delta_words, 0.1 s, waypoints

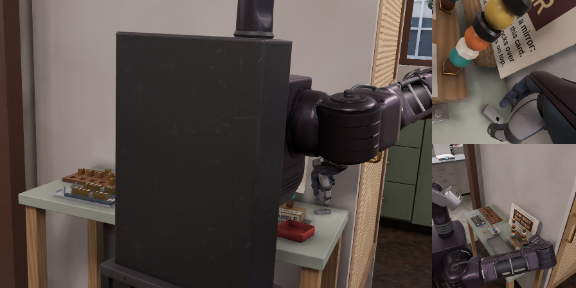R 301 412 1271, 13 99 4, -33 1 94, 16, tips 13 19 105, 13 59 106, 5 36 62, -8 34 55, -18 33 50. Base. Camera 462, 1 21 98, 100 -5 0

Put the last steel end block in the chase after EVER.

R right 10 down 7 away 20 tipaway 1 cw 1 open 1t500500500i500500500m500500499r500500500l500500499 B500500500
